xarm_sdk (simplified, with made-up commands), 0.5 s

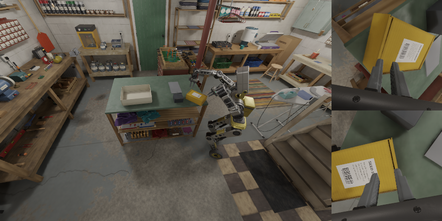R 589 -115 1040, 4 13 -99, 96 -28 0, 28. L 348 -68 1006, 57 -8 -82, 80 -17 58, 15. Base. Camera 463 1242 1925, 23 -66 -72, -93 -36 3
right.set_servo_cartesian([588.7, -115.2, 1039.8, -179.9, -8.0, 74.0])
right.set_gripper_position(219)
left.set_servo_cartesian([347.6, -68.0, 1006.0, 144.8, -2.1, 79.4])
left.set_gripper_position(116)
base.move(0.0, 0.0, 0.0)

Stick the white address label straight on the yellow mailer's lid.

right.set_servo_cartesian([567.7, -166.0, 1076.2, -180.4, -8.0, 74.1])
right.set_gripper_position(615)
left.set_servo_cartesian([325.7, -17.4, 1042.2, 144.7, -2.0, 79.4])
left.set_gripper_position(619)
